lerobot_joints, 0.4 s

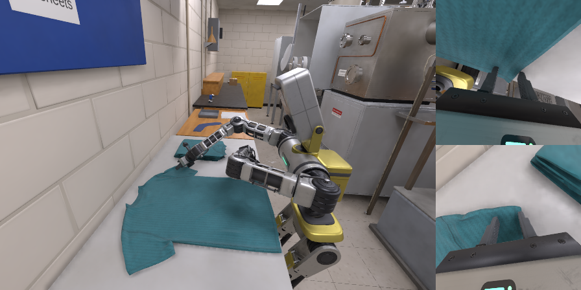R joints 99 34 -124 77 -124 57 -86, 647 -302 868, 59 -35 -73, -51 -86 0, 41. L joints 92 -23 -103 83 -59 64 -68, 170 -213 868, -45 -13 -88, 27 -96 0, 42. Torso joints 355. Base. Camera 365 760 1501, 4 -91 -41, -100 -6 4
{"right_j1.pos": 99.4, "right_j2.pos": 33.5, "right_j3.pos": -123.8, "right_j4.pos": 76.8, "right_j5.pos": -123.7, "right_j6.pos": 57.2, "right_j7.pos": -86.4, "right_grip.pos": 37, "left_j1.pos": 92.4, "left_j2.pos": -22.7, "left_j3.pos": -102.6, "left_j4.pos": 82.9, "left_j5.pos": -59.4, "left_j6.pos": 64.5, "left_j7.pos": -68.4, "left_grip.pos": 38, "t1.pos": 355.1, "forward.pos": 0.0, "left.pos": 0.0, "turn_left.pos": 0.0}

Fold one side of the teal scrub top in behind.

{"right_j1.pos": 99.1, "right_j2.pos": 33.2, "right_j3.pos": -123.9, "right_j4.pos": 76.6, "right_j5.pos": -123.8, "right_j6.pos": 57.1, "right_j7.pos": -86.2, "right_grip.pos": 30, "left_j1.pos": 92.4, "left_j2.pos": -22.4, "left_j3.pos": -102.7, "left_j4.pos": 83.4, "left_j5.pos": -59.5, "left_j6.pos": 64.4, "left_j7.pos": -68.3, "left_grip.pos": 29, "t1.pos": 354.8, "forward.pos": -0.2, "left.pos": 0.0, "turn_left.pos": 0.0}
